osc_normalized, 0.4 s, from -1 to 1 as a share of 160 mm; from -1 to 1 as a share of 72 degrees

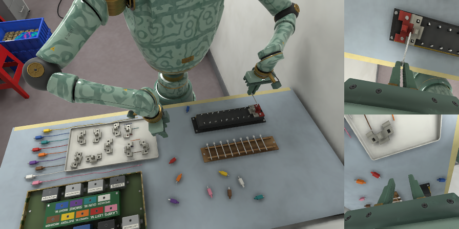R 366 -214 94, 10 24 -96, -94 34 -1, 34. L 352 234 85, 1 1 -100, -26 -96 -1, 8. Base. Camera 699 -335 769, -48 23 -84, 43 90 0

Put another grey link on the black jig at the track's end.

[-0.104, -0.663, -0.006, 0.002, -0.002, -0.014, 0.38, 0.000, 0.000, 0.000, 0.000, 0.000, 0.000, 1.00, 0.000, 0.000, 0.000]
